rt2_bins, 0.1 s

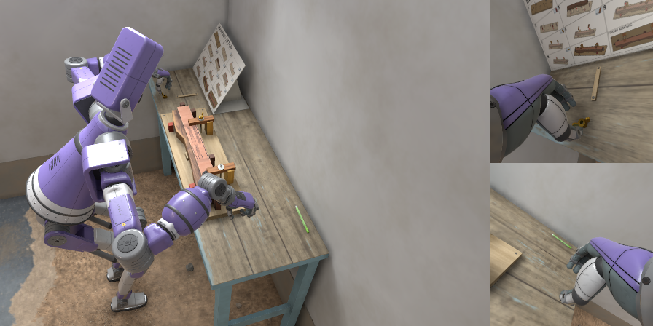R 452 -371 972, 1 0 -100, 100 -1 1, 44, tips 15 17 124, 24 76 125, 6 76 125, -10 40 66. L 370 580 836, 0 0 -100, -79 -62 0, 40, tips 15 -19 124, 24 -74 125, 6 -74 125, -10 -40 66. Base. Camera 110 -1161 2107, 28 64 -72, 94 -32 7

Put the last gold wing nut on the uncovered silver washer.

0 128 128 128 128 128 128 138 128 128 128 128 128 128 128 128 128 128 128 128 128 129 120 127 127 127 147 128 128 128 128 128 128 128 128 128 128 128 128 128 128 128
